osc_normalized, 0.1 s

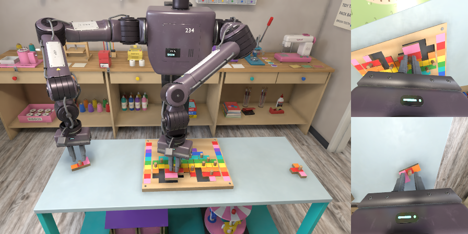R 454 -400 48, 0 0 -100, 12 -99 0, 25. L 528 -44 55, 0 0 -100, -36 -93 0, 10. Base. Camera 1133 -96 651, -84 7 -53, 6 100 3

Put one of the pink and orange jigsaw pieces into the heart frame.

[0.000, 0.000, -0.035, 0.000, 0.000, 0.000, 0.55, 0.001, 0.000, -0.022, 0.000, 0.000, 0.000, 0.99, 0.000, 0.000, 0.000]
